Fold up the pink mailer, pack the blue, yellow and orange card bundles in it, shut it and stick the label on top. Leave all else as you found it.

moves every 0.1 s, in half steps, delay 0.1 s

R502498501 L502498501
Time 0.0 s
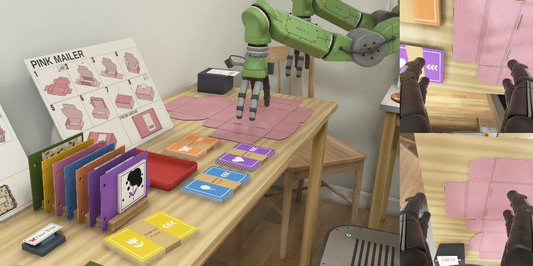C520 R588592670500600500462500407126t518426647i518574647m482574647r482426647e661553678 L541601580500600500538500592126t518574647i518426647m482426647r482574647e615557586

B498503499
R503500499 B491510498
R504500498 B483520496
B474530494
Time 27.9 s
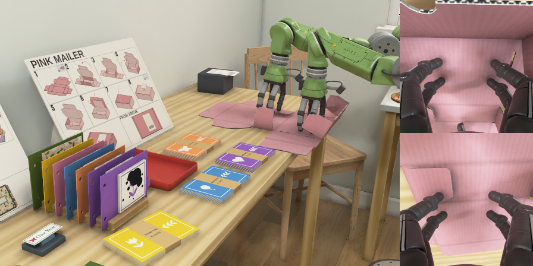C520 R561618638487599496455490411071t518456647i518543647m482543646r482458647e644565627 L589621608499600501454501411075t519545646i518454647m482455646r482545646e638565548

R514478536493500503500t500512500i500488500m500488500r500512500 Li500497501
R516470547495500504500t500512500i500488500m500488500r500512500
R518472548499500502500t500512500i500488500m500488500r500512500
R519480550504500498500t500513500i500488500m500488500r500512500
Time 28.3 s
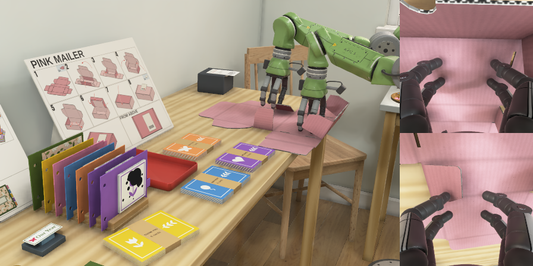C520 R563615643486599493455487411050t518467647i518533647m482533647r482467647e646565630 L589621608499600501454500411076t519545646i518454646m482455646r482545646e638565548

R519486550509500494500t500513500i500488500m500488500r500513500 Lr500499501
R521494551516502491500t500502500i500494500m500495500r500505500
R521498548518502491500t500507498i500490497m500489497r500511497 Li500497501
R513500531512502493500t500503500i500498500m500497500r500503500 Lr500500501
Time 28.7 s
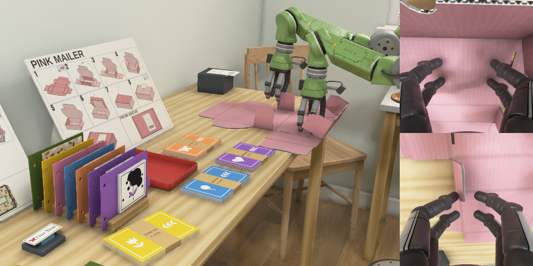C520 R568611656490599501455496411025t518480647i518520647m482520647r482480647e647564633 L589621608499600501454500411075t519545646i518454646m482455646r482545646e638565548

Rt500504499i500496499m500495499r500505499
R501500503501500498500t500510496i500485495m500486495r500515495
Rt500503500i500497500m500497500r500503500
Rt500502501i500498501m500498501r500502501
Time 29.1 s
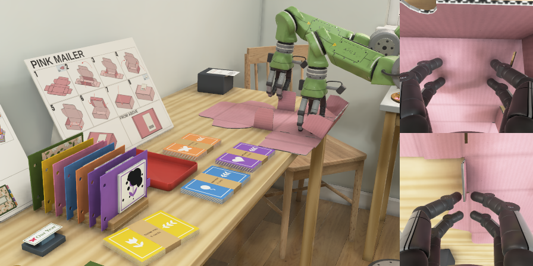C520 R569611658492600504454500411007t518488644i518511644m482510644r482491644e646563634 L589621608499600501454500411075t519545646i518454646m482455646r482545646e638565548

Rt500499502i500502503m500502503r500498503 Li500498502m500499501
Rt500503501i500499502m500499502r500502502
Ri500497501m500496501r500504501
Rt500504500i500496500m500495500r500505500
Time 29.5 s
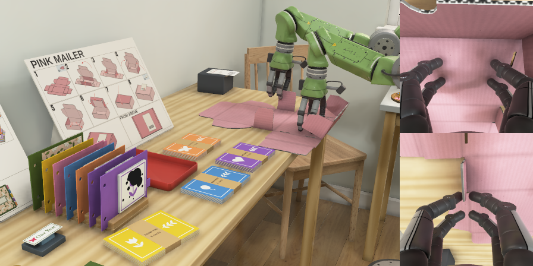C520 R569611658492600504454500411007t518488646i518512646m482511646r482490647e646563634 L589621608499600501454500411075t519545646i518454647m482455647r482545646e638565548

Rt500505500i500495500m500494500r500505500 Lm500498500
Rt500505500i500495500
Rt500504498i500494497m500493497r500507497 Li500497501
Rt500511494i500481490m500482490r500519490
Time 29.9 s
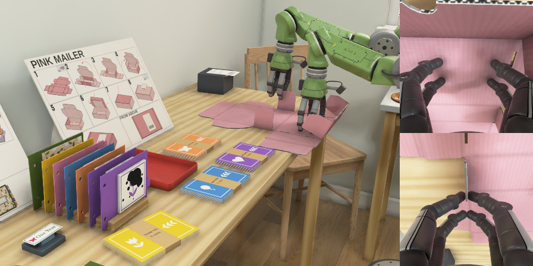C520 R569611658492600504454500411000t518493647i518509648m482507648r482493648e646563634 L589621608500600501454501411075t519545646i518455647m482455647r482546646e638565548

Rt500518488i500471481m500471481r500529480
Rt500521488i500470481m500470480r500531479
R501498498502500501500t500521488i500470481m500469480r500531479
R513488492505500511500r500531480
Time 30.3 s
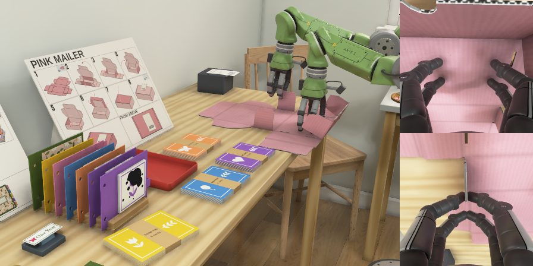C520 R569611658492600504454500411000t518494646i518507646m482505646r482496646e646563634 L589621608500600501454501411075t519545646i518455647m482454647r482545646e638565548

R525478485511500520500
R534474482513500523500 Lr500500502
R538478480512500525500
R541484479512500525500 Li500497500
